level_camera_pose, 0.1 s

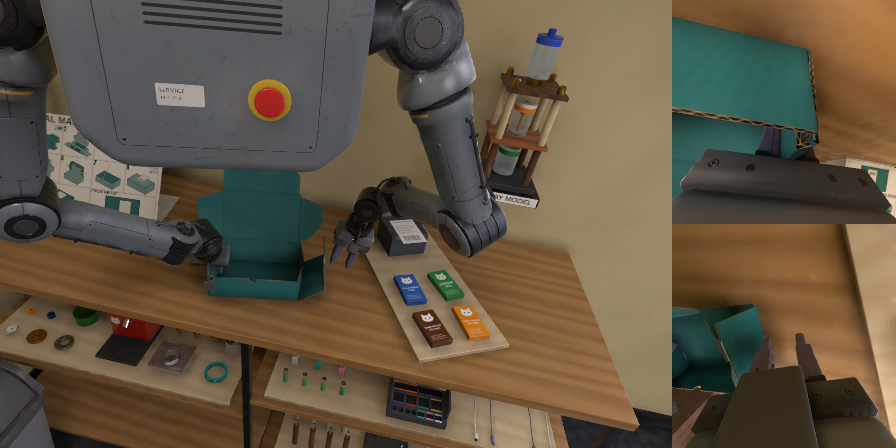R 93 762 926, -24 96 11, 97 24 2, 33. L -245 810 912, -2 86 50, -100 0 -4, 14. Base. Camera 836, 6 57 82, 99 -10 0
R523691481476596511597524502033 L439702478498586550400500496014 B500500500

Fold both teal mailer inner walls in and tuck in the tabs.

R519692481465592517594535502038 L439703478498586551400500496012
